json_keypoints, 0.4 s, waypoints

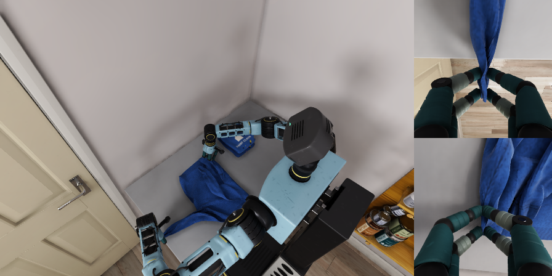R 538 -63 48, 0 0 -100, -17 99 0, 0, tips 18 -6 129, 19 4 128, -19 8 129, -19 -7 130. L 370 443 52, 0 0 -100, -100 0 0, 1, tips 18 11 129, 19 -7 128, -19 -8 129, -19 8 129. Base. Camera -25 480 1146, 48 -44 -76, -69 -72 -2
{"right": {"points": [538.6, -62.8, 168.2, 540.0, -72.4, 48.1, 536.7, -52.6, 48.2], "thumb": [18.3, -5.9, 128.9], "index": [18.6, 4.0, 128.1], "middle": [-18.6, 7.7, 129.3], "ring": [-18.6, -6.9, 129.5]}, "left": {"points": [369.6, 442.6, 172.4, 359.5, 442.6, 52.3, 380.9, 442.6, 52.4], "thumb": [17.7, 10.9, 129.2], "index": [18.6, -6.6, 128.3], "middle": [-18.6, -8.4, 128.8], "ring": [-18.6, 8.2, 128.7]}, "base": [0.0, 0.0, 0.000]}

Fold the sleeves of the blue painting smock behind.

{"right": {"points": [544.3, -79.4, 173.8, 545.5, -89.2, 53.8, 542.6, -69.4, 53.8], "thumb": [18.4, 10.1, 119.9], "index": [18.6, -19.8, 112.5], "middle": [-18.6, -20.3, 111.3], "ring": [-18.6, 21.1, 111.5]}, "left": {"points": [369.0, 441.7, 172.8, 360.1, 441.9, 52.7, 380.1, 441.8, 52.9], "thumb": [18.4, -6.8, 120.2], "index": [18.6, 18.2, 113.1], "middle": [-18.6, 17.0, 112.9], "ring": [-18.6, -17.0, 112.9]}, "base": [-0.6, 0.0, 0.000]}
